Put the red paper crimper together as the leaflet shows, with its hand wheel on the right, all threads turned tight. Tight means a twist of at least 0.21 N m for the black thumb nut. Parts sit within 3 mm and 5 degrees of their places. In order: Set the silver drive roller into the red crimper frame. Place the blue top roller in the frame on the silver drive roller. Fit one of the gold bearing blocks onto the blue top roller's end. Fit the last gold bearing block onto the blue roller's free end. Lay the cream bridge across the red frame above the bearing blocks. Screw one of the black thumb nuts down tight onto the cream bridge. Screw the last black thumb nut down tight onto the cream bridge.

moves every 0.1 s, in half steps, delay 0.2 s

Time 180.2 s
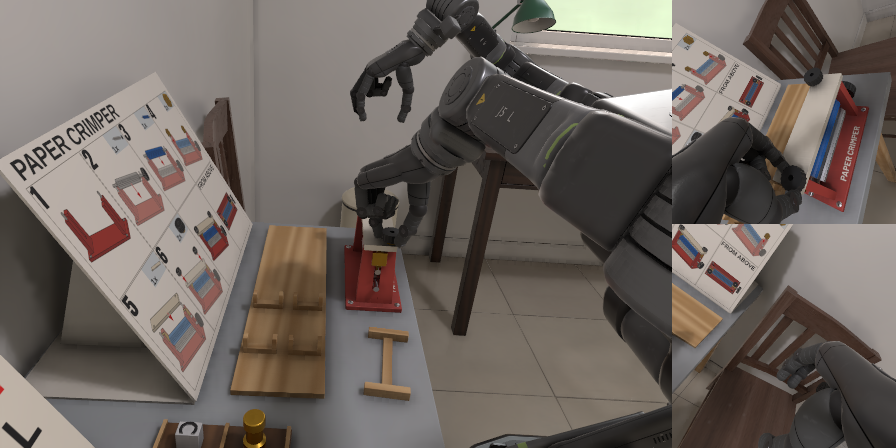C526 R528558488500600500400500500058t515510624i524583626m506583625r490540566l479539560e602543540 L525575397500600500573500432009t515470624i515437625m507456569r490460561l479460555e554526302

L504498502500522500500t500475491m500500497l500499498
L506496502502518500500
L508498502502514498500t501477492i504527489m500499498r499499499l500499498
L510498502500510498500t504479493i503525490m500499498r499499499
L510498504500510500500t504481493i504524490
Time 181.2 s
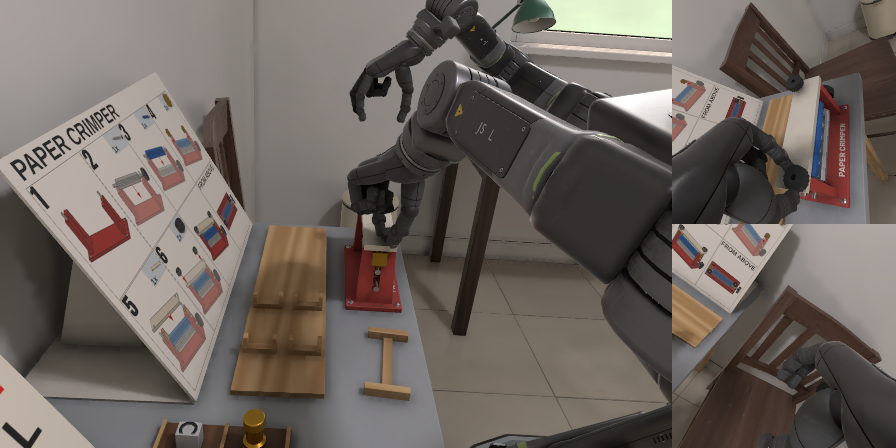C526 R528558488500600500400500500058t515510624i524583626m506583625r490540566l479539560e602543540 L524575397500600500555500417008t513469623i517437626m507455563r490458556l478458551e555529300

hold
hold
Lt501485495i501517494
Lt500494498i500506498
L502498498500502500500t500501500i500499500
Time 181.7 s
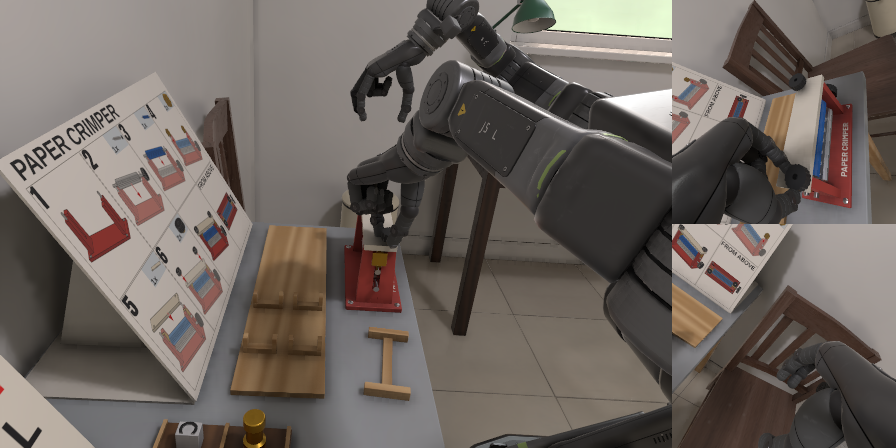C526 R528558488500600499400500500058t515510624i524583626m506583625r490540566l479539560e602543540 L524575397499600500557501418008t514469623i517438625m507455563r490457556l478458551e555529300

L504498498t500501500
L508498500500500498500t500501500i500499500
L514498502t500502500i500499500
L514498504500500498500t501505500i501495500m500500501r500501501l500500501
Lt501507500i499494499m500501505r500502504l500501504
Lt501506501m500501506r500501503l501503504
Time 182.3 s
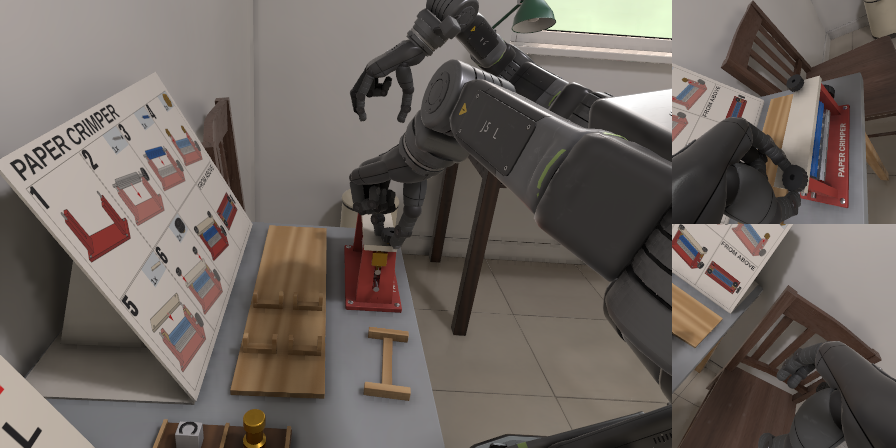C526 R528558488500600500400500500058t515510624i524583626m506583625r490540566l479539560e602543540 L525575398500600500557500418013t513472624i517433626m507455563r490457556l478458551e555529300

Lt501502501i498498500m499500506r500502506l500501504
Lm499500506r500501504
Lt501494500i499504500m499501506r500501506l500500505
L500498498t500489500i499510500l501501504
Lt500495499i500504499m500500502
